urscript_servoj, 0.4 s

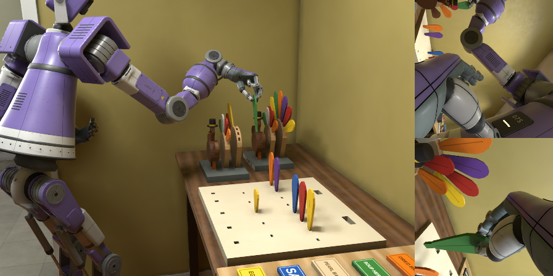R joints 59 20 -1 87 -44 -101 -5, 503 -490 301, -45 -62 -64, 77 -64 8, 1, tips 14 38 124, 23 55 125, 6 54 126, -10 43 56. L joints -13 22 -18 106 134 -88 5, 104 34 236, -57 -44 70, -57 82 5, 96, tips 15 12 123, 21 -106 124, 4 -106 125, -13 -107 122. Torso joints 481. Base. Camera -870 -1258 583, 78 56 -27, 58 -82 -3
servoj([1.0277, 0.3470, -0.0140, 1.5206, -0.7612, -1.7626, -0.0834]) # right
rq_move(252) # right
set_thumb([0.014, 0.038, 0.124]) # right
set_index([0.023, 0.055, 0.125]) # right
set_middle([0.006, 0.054, 0.126]) # right
set_ring([-0.010, 0.043, 0.056]) # right
servoj([-0.2314, 0.3869, -0.3225, 1.8508, 2.3351, -1.5356, 0.0835]) # left
rq_move(0) # left
set_thumb([0.015, 0.012, 0.123]) # left
set_index([0.021, -0.106, 0.124]) # left
set_middle([0.004, -0.106, 0.125]) # left
set_ring([-0.013, -0.107, 0.122]) # left
set_torso([0.481])
set_base([0.000, 0.000, 0.0000])

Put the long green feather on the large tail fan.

servoj([1.2220, 0.1829, -0.1838, 1.2536, -0.9051, -1.8185, -0.0021]) # right
rq_move(255) # right
set_thumb([0.015, 0.051, 0.119]) # right
set_index([0.022, 0.049, 0.123]) # right
set_middle([0.006, 0.046, 0.122]) # right
